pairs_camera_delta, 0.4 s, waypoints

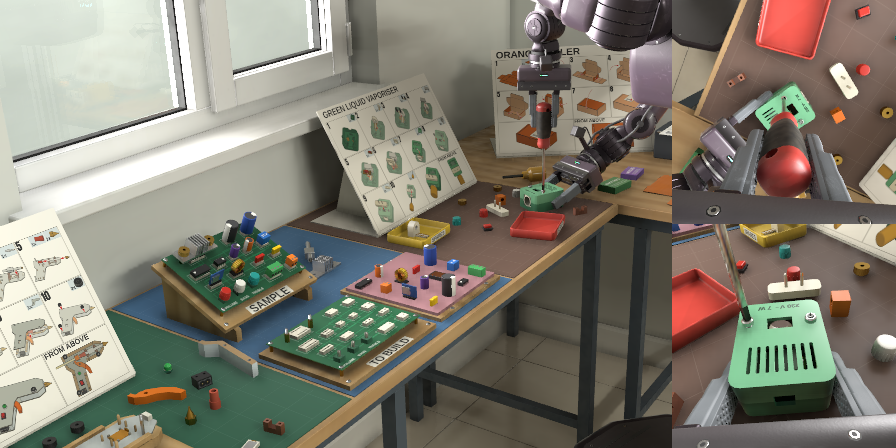R 485 -59 2099, -78 60 -17, -42 -29 86, 66. L 455 -224 1996, 7 94 35, -96 -3 27, 33. Base. Camera 1478, -6 -93 -36

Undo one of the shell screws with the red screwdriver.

R: position x=+0 y=+0 z=+0 grip=-10 | L: position x=+1 y=+3 z=+2 rotation rx=-1.4 ry=-26.1 rz=-9.8 grip=-10 | base forward=+0 left=+0 turn_left=+0.0
